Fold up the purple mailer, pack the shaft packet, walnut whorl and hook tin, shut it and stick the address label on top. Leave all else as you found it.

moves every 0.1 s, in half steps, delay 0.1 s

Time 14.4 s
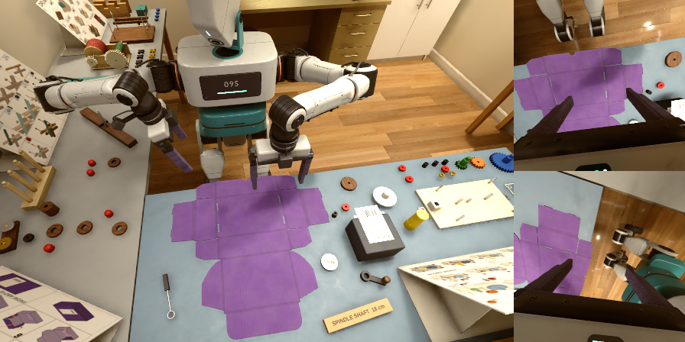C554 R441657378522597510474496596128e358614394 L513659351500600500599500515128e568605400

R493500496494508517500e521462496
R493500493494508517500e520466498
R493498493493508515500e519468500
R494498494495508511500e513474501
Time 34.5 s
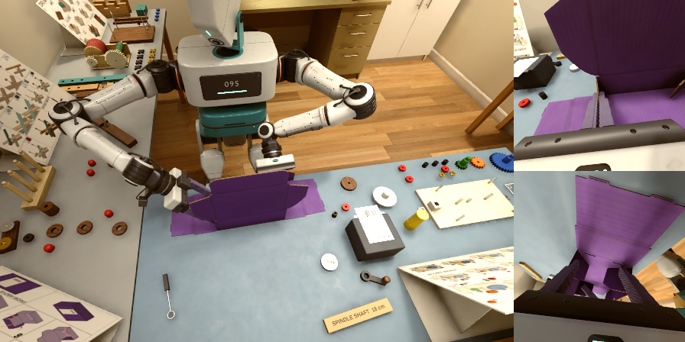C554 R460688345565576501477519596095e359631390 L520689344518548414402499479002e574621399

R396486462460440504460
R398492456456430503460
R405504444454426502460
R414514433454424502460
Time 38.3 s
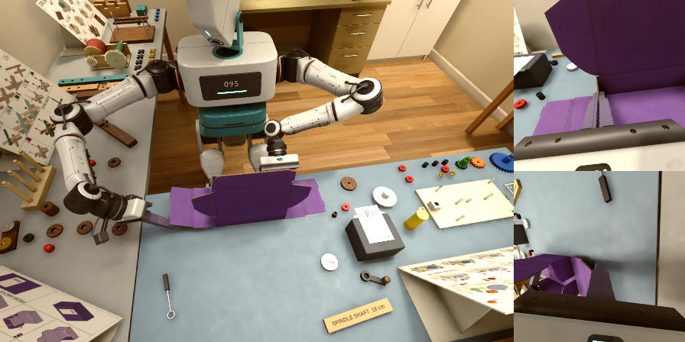C554 R433687330557581510418556514000e359633389 L520689345511550414401495484002e579620403

R527458505492488498540 L500516500500500493500
R518474502496492500540 L500516500501500494500
R505492499500498500540
R501500498501500498540
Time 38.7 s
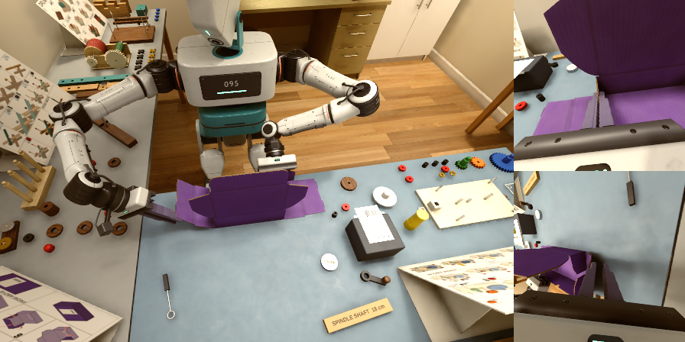C554 R438679331558581510418557504027e361630388 L519689345513549414401499484002e577621401

R501502498500500500534
R501502498500502500500
hold
hold
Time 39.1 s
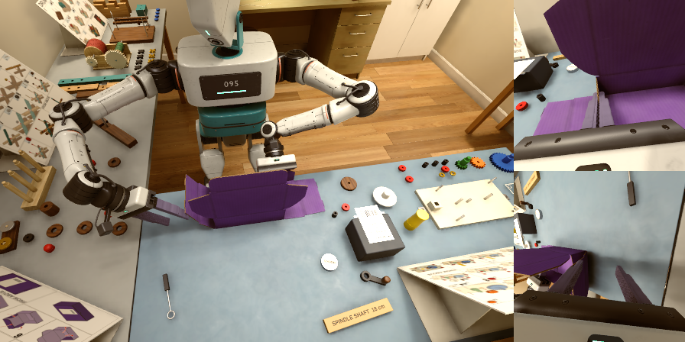C554 R438678331558581510418558504079e361630388 L519689345514549414401500484002e576621401

R527504502485490486500
R553506509473482472495
R560508509477484465500
R561508504486488466481
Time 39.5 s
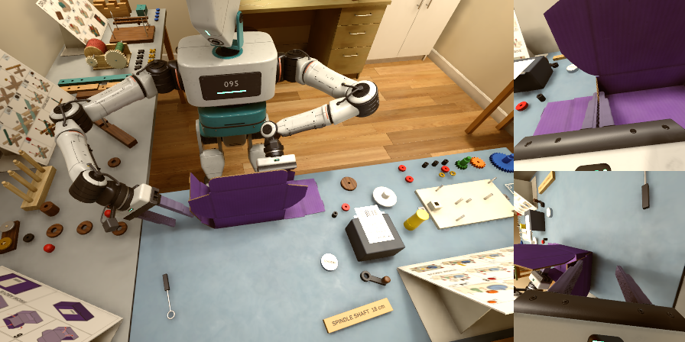C554 R443679332566575505425566492079e358634391 L519689345514549414401500484002e576621401

R558508505492490474500
R559504508497490482472 L497516501503502499500
R556500508498492487500
R559496515501494491497
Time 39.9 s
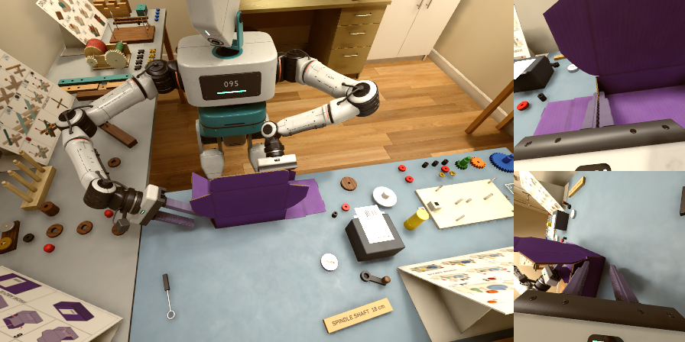C554 R454680332580560504441579482049e358640391 L520689345515549414401500483002e577621401

R569492521502494492500
R574494524500494496500e522496479
R566506526486498519500
R558514528469502542500
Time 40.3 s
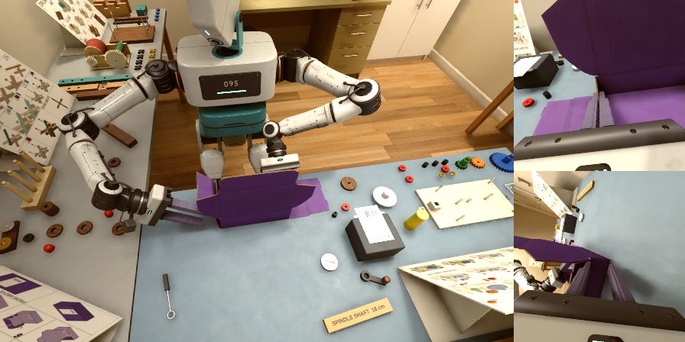C554 R460677332583555503446582482042e360641390 L524689345518549415402499479003e578621402

R553520528457506547500
R553522525451506545500e525440478
R551518520449510541500e538444469
R545514511449514537500
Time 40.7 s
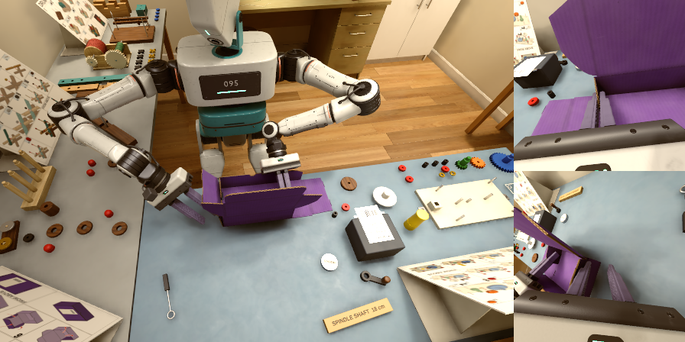C554 R462680334560576476421553469042e359629390 L525689345521549415403501477005e578620401

R541510506452516532500
R542514507470508519500
R542522507491496504500
hold
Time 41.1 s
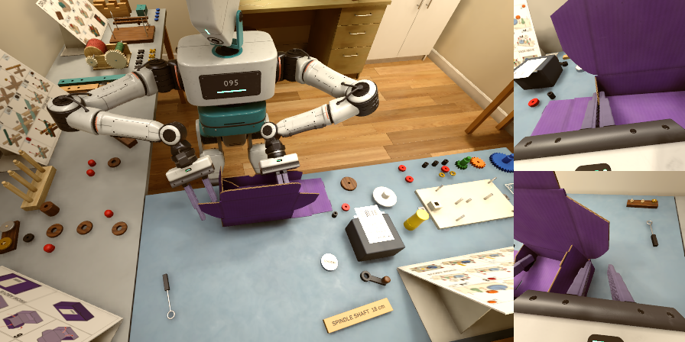C554 R463679334534574442406520471040e366622384 L525689345522548415403502476003e576621401

R541524506504490498500
hold
R538524507
R516518505512490496500
R486512503520488494500
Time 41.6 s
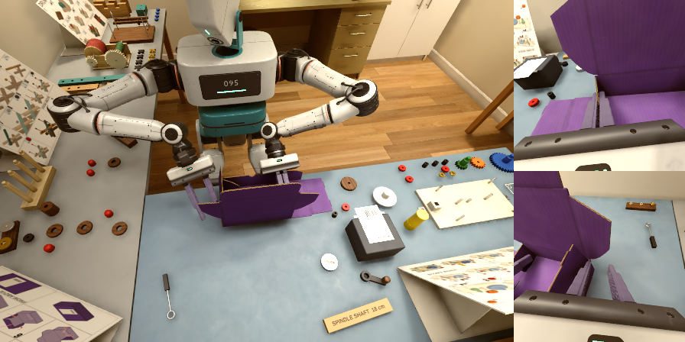C554 R463679334535573442407520470041e366622384 L525689345522548415403502476003e576621401

R454508502535486493500e453514539
R428504496548486490500e453520542
R414502487554490484500 L485518502
R416500488557490479514 L496518502
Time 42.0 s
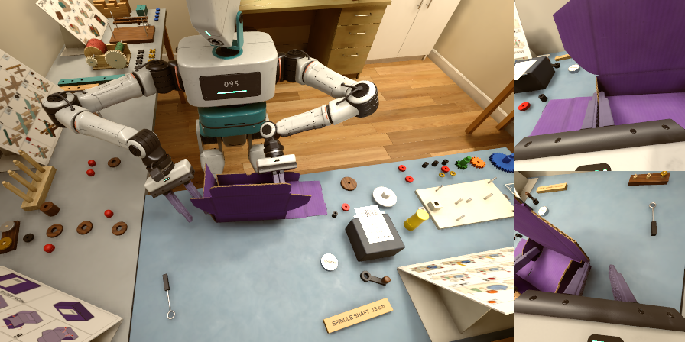C554 R451679334545584469412536469046e357625392 L520689344515548414401501483002e576621400

R425512489559496477500
R435526488559504477500
R458524493543506484500
hold
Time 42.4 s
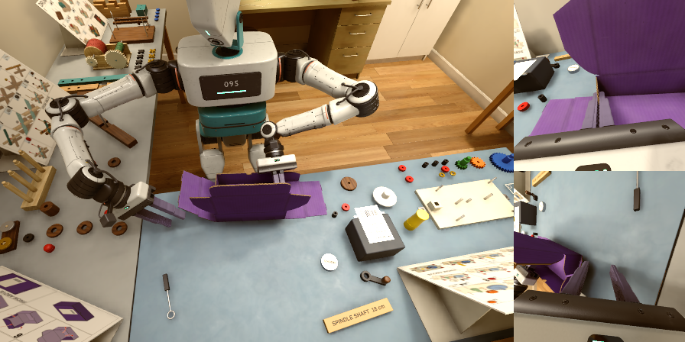C554 R435683332560580505421560489060e356630393 L520689344515548414401501483002e576620400

hold
hold
hold
hold
R484514514502514501500 L498518503503506502500
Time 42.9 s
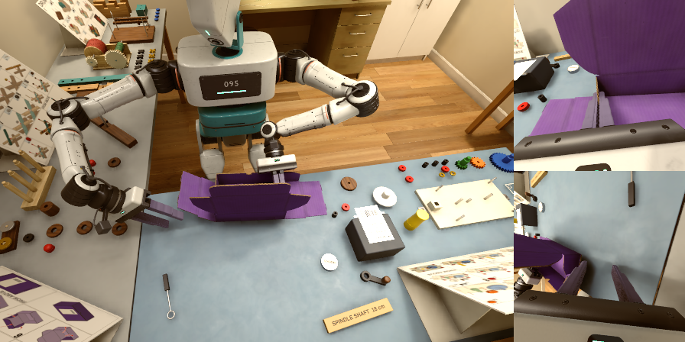C554 R434683332561579507422561492060e357631392 L520689344515548414401501483002e576620400

R470524533501526503500 L498518503503508502500
R478518547499518502500 L498518503504508500500
R498502550500506500520 L500518504504508500500
R515488533499502497500
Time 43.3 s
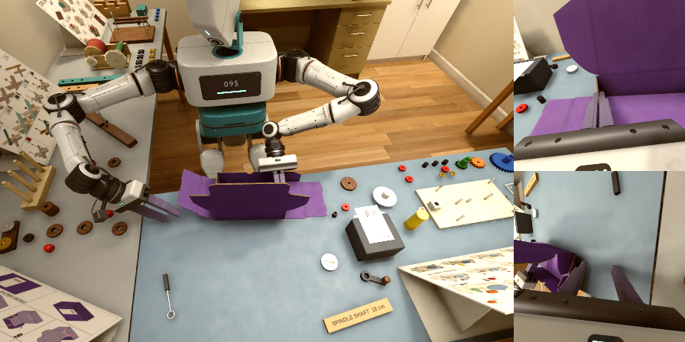C554 R430686339560580500420560501060e349632402 L520689344512548413401501486002e578620402

R529476513498500496500
R537476501497498493500
R542480500496498491500
R548484501497498489500e508494491
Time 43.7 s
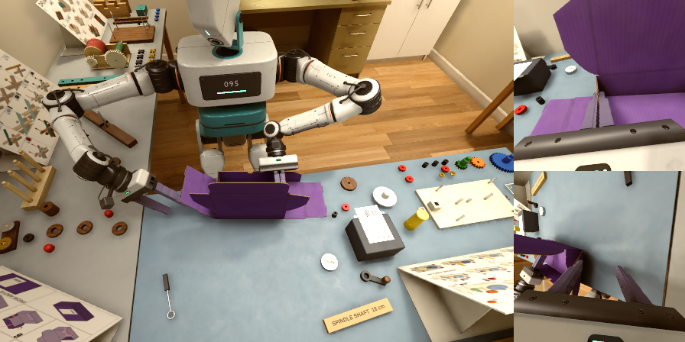C554 R435682343563578498422563500080e348631404 L520689344511548413401500488002e578620402

R556488501497498486500
R559498496492496479500
R557506495489492472480
R550506495489492477500
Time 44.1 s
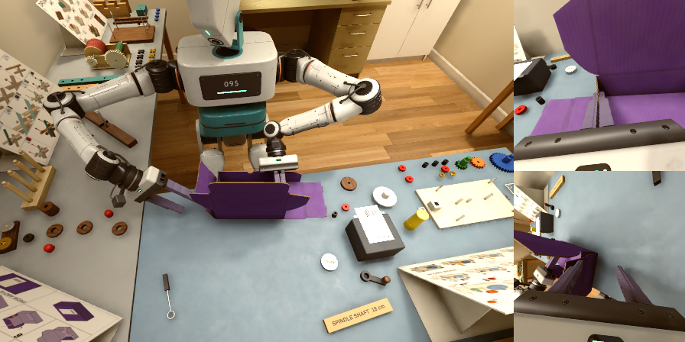C554 R447679343571570496430571496080e349632401 L520689344511548413401500488002e578620402

R544502497492492483500
R545496499496494488500
R541496502501498491500
R525494501
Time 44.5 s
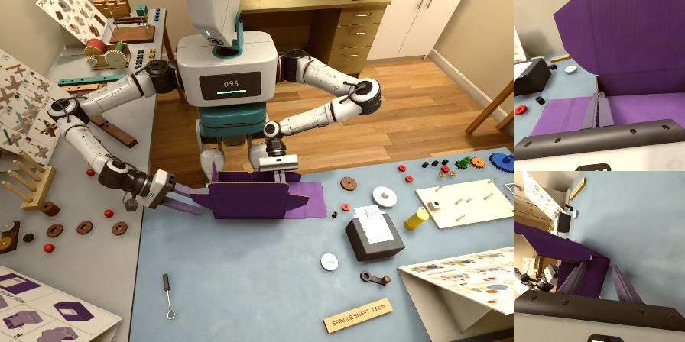C554 R457680342581559496441580488060e351636399 L520689345511548413401501488002e579620402

R511498502 L501518503
hold
R504500500500500500500
hold
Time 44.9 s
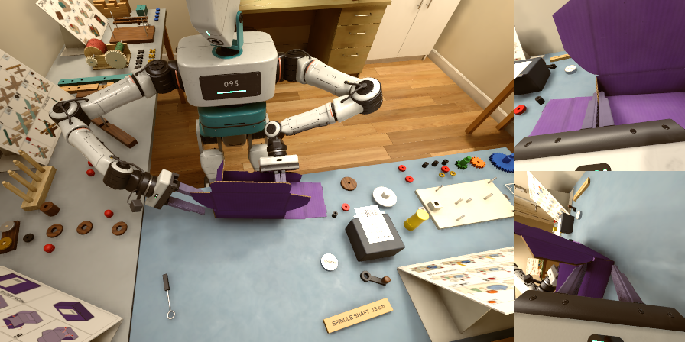C554 R460679342582557497443581488059e352637398 L520689345510549413401499488002e579620403

L501520503504500498506
L500522504
L500524507507500497500
L500528507508500498500
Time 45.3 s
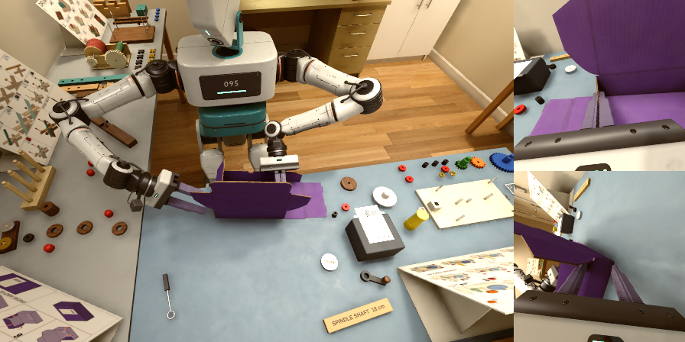C554 R460679342582557496443581488059e352637398 L520689345510549413401499488002e580620403

L499530509508500498500
L499530509508500498500
L499530509507502497500
L500528507
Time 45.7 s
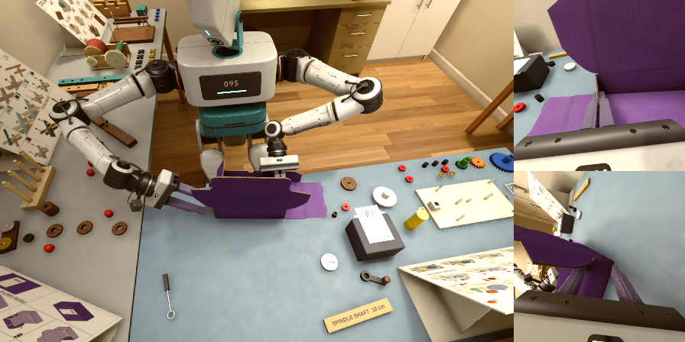C554 R460679342582557496443581488059e352637398 L520690345509552415401499488003e580620403

hold
hold
hold
R526496504500502496487
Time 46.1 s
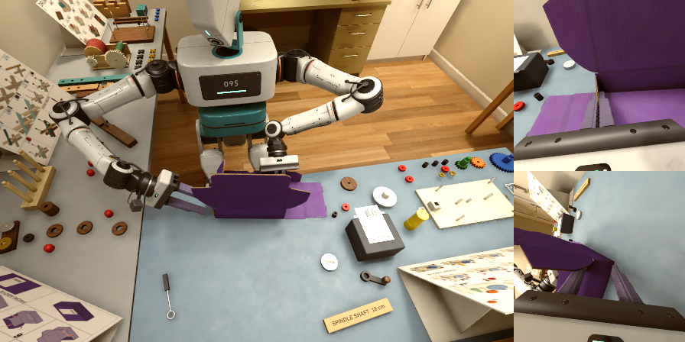C554 R460679342582557496443581488059e352637398 L520691346509554416401499489003e580620404

R544492508499506497500
R542500512487508520500e515464479 L500522504500500496500
R525512508473510544500e523430474
R511514505464514551500e531422472
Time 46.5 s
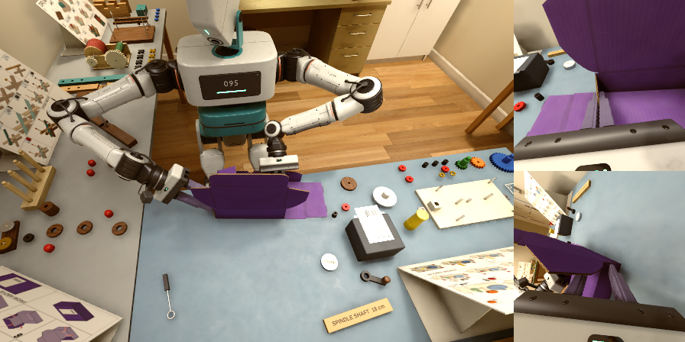C554 R467678344576563488435575485046e354634396 L520691346510554416401501489003e580619403

R504514500458516549500
R504514498455518547500
R502516492453526546500
R502510489453528542500
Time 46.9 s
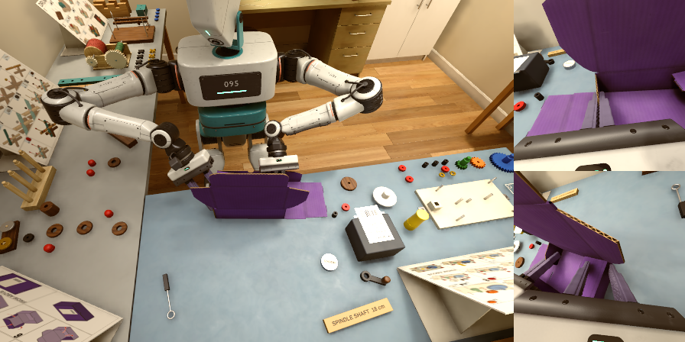C554 R468681345546578457411540477046e362619389 L520691346510554416401500488003e580619403

R502502489468518525500
hold
R496502495
R496502495501502503500
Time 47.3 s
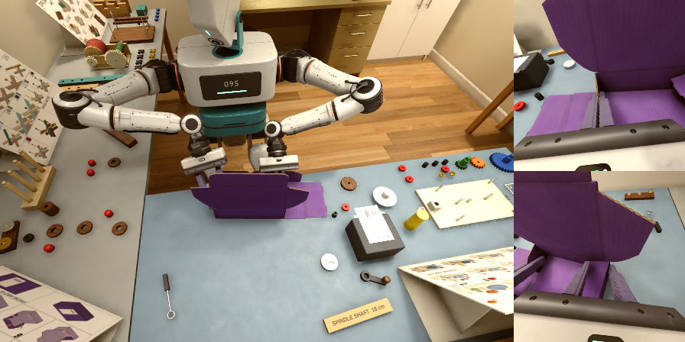C554 R469681344529573439404522481047e376615380 L520691346510554416401500488003e580619403

R498504496
hold
R497506498498502503497 L501520503498500499490
R494518494483510520500
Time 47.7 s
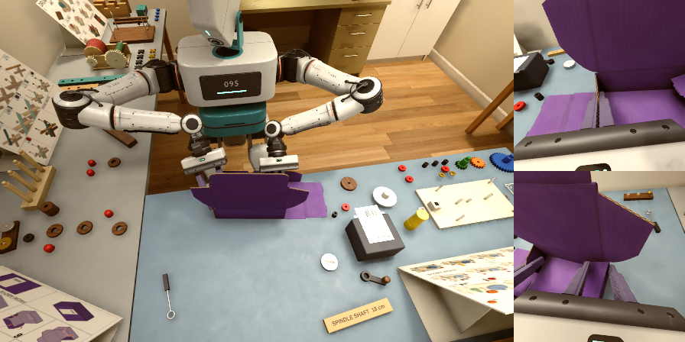C554 R468681343528573438404521482047e377614379 L520691346510554417401500488003e580619403

R489532491467520538500
R490534489460524546474
R492528490461522544470
R498518496476514528500
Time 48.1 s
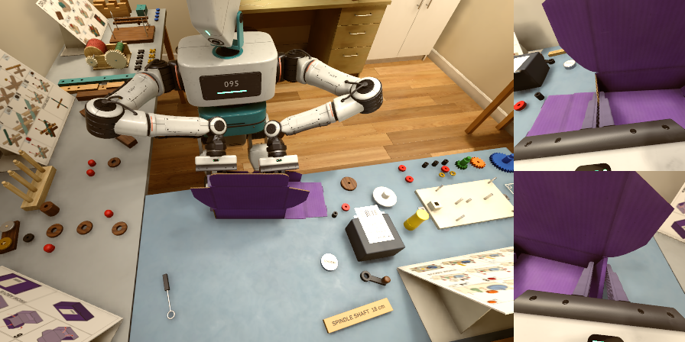C554 R466686342499559420400492495026e399615371 L520691346510554417401500488002e579619403

R497518501494506510490
R496518502502502497490
R493516503504502490490
R492514502504502486490
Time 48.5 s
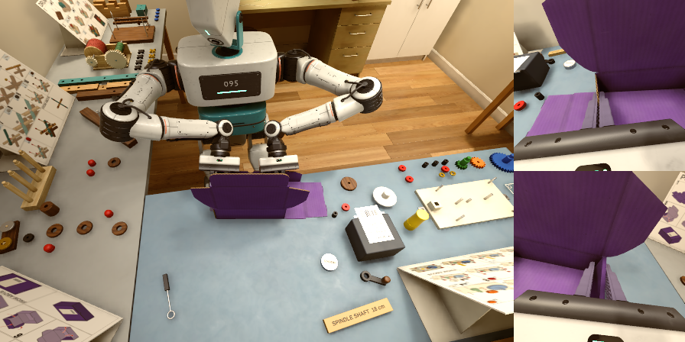C554 R466686341497553415400492499022e408616370 L520691346510554417401500488002e580620403

R489510503504502486490
R489508503504502493490
R493508500504502500490
R496508500504502505492
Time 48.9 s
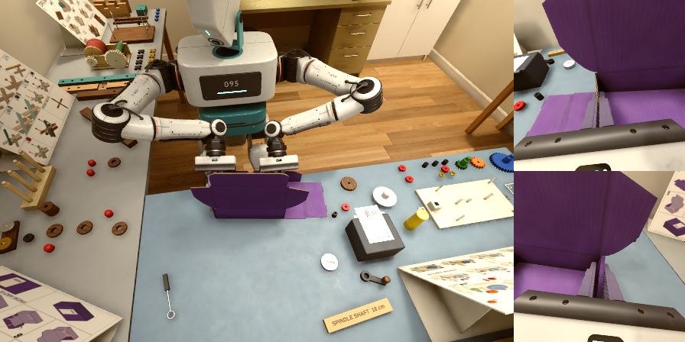C554 R465686342503553416400503499016e402617370 L520691346510554416401500488002e580620403

R496508500503502507492
R496508500502500504492
R496508500502500504500
hold
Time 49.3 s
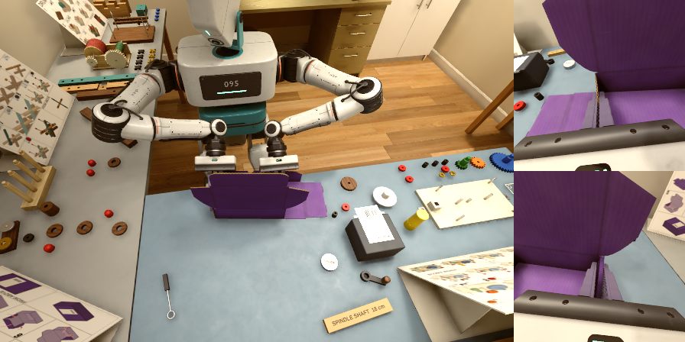C554 R465686342502554416400503499014e402617370 L520691346510554416401500488002e580620403

hold
R497506501503500499500
R497504501502500492500
R498502499503500488500
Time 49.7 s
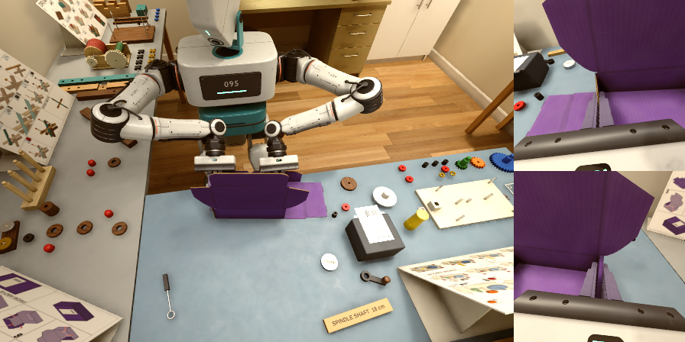C554 R465686342503554416400505500012e401617370 L520691346510554416401500488002e580620403

R500500500501500487494
R500500500502498489494
R500500500503496495494
R500502500503496502500
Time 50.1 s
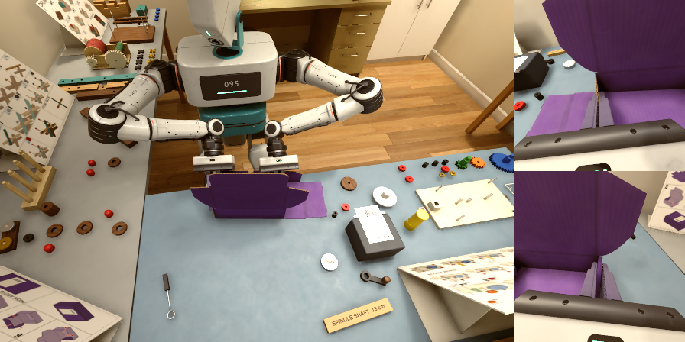C554 R464686342505553416400510501012e399618371 L520691346510554416401500488002e580620403

R500502500502498508500
R500502500501498510500
R500504500503498511500
R500504500502498508500
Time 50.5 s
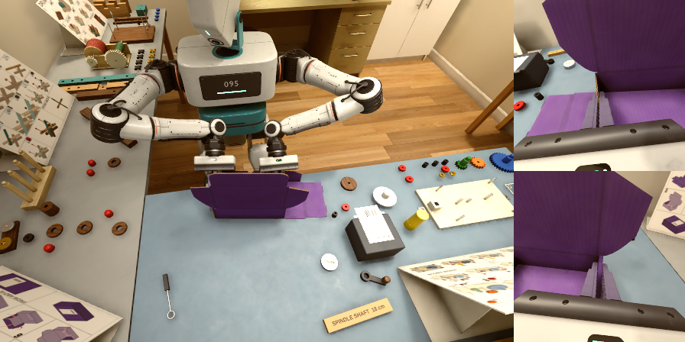C554 R464686342502554416400503500010e401617370 L520691346510554417401500488002e580619403

hold
R500504500501498503500
hold
R501504498501498503506 L502518501498500499506
R500500493501496503500 L499508502498498499500e489502491
R498496487501492503500 L499496502498494499500e486496489
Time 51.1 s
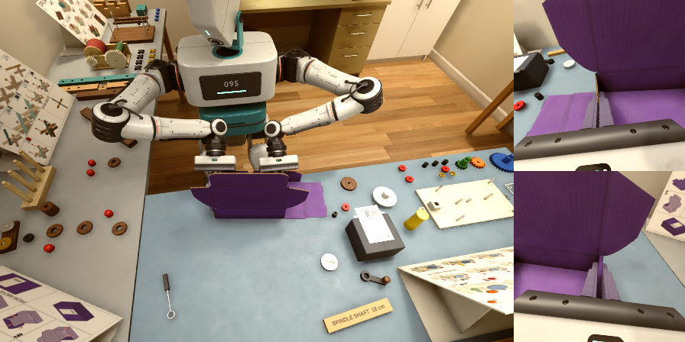C554 R464686342501554416400501500009e402617370 L520691346510554416401500488002e580620403

R497496477502488501500 L496494500498490499500e480498483
R499498471501486498500 L493496496498488499500
R498502468501486498500 L493498496498486499500
R499504471502484501500 L492500498498486499500
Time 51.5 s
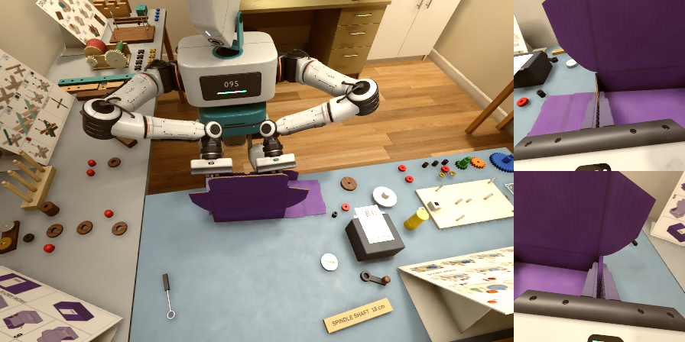C554 R464685337507554416400500492009e395615372 L519690346516555418402500481002e575619400

R499508478502488501500 L494504499498488499500
R499514486500492500500 L497508498497492501500
R500524493
R499536497
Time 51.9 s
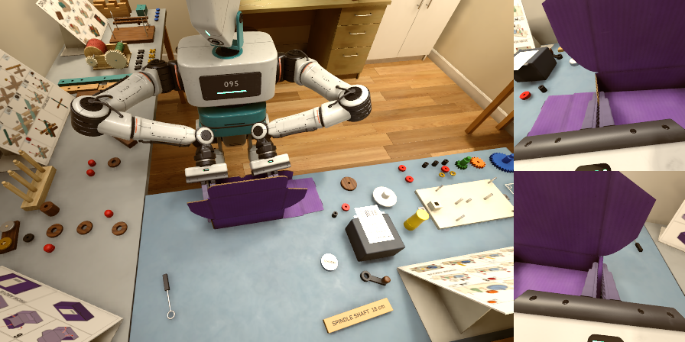C554 R464686332514554417401500483009e389615374 L518691346523555420404500472003e570621396

R498546499 L499504497498500499500
R498552499500498500500
R499552497497500498500
R499540497496500500500 L499504497
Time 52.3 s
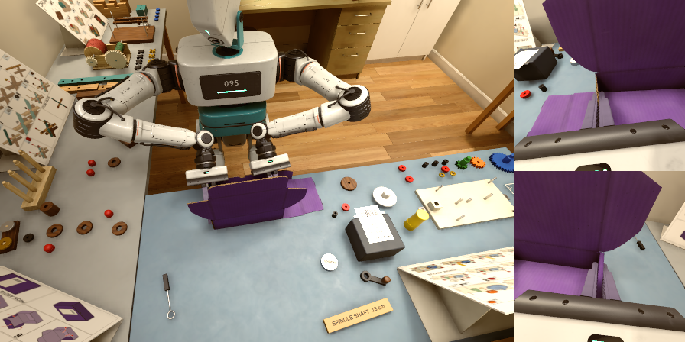C554 R464690332515553417402500483010e389618373 L518691346524555420404500472003e569622396

R500542496494498499506
R499544495490500496510
R499544495489500498508
hold
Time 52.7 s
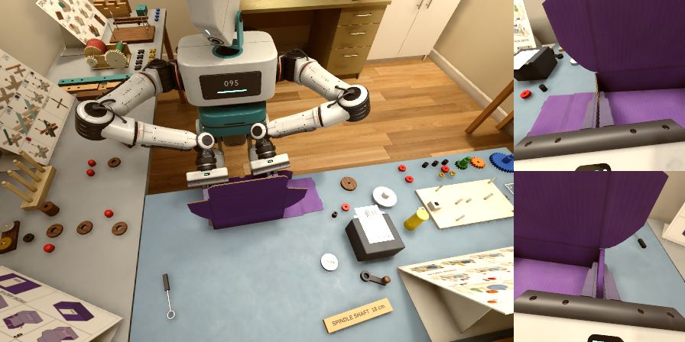C554 R464691332515554417401501483015e389619373 L518691346524555420404500471003e569622396

R495538492484502500500
hold
hold
R491534492
